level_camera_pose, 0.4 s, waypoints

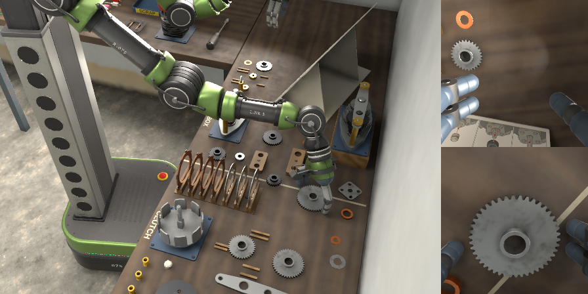R 250 1021 789, -1 100 1, -41 -1 91, 98, tips 0 -58 145, 12 56 147, -12 57 147. L 201 885 1493, 0 100 0, 50 0 87, 67, tips 0 43 145, 12 -42 147, -12 -42 147. Base. Camera 1863, -1 72 69, 100 1 0
R563755447499600501459499591098t500500500i500500500m500500500 L550721623500600500550500587067t500500500i500500500m500500500 B500500500

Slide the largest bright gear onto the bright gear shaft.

R562757447500600501459499591092t500505500i500497500m500496500 Lt500501500
